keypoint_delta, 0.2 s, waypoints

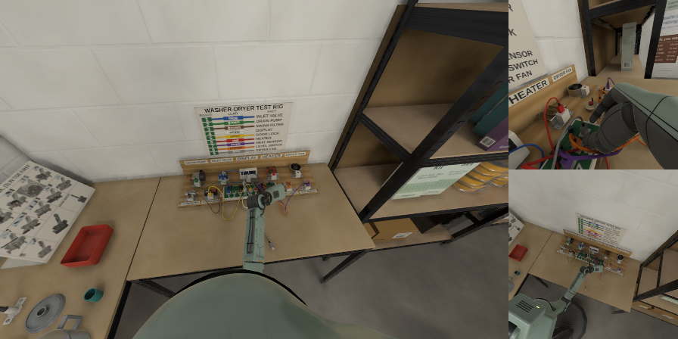R 107 778 603, -8 74 67, 98 -7 20, 13, tips 18 32 149, 21 76 150, 8 52 89, -13 48 80. Base. Head -17 46. Camera 1667, 0 72 70, 100 0 0

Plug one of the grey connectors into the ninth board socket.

R496468464503511487511509489t500498500i500500500m500500500r500500500 B500500500
